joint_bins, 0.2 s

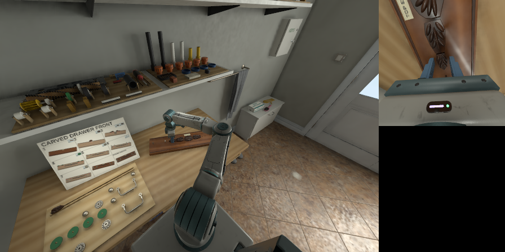R joints 71 90 86 93 -90 86 149, 557 -248 44, 0 1 -100, -80 60 1, 36. Torso joints 585. Base. Camera -14 94 764, 55 -50 -67, -67 -74 0

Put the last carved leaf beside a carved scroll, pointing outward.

127 121 133 131 135 133 129 96 128 128 128 128
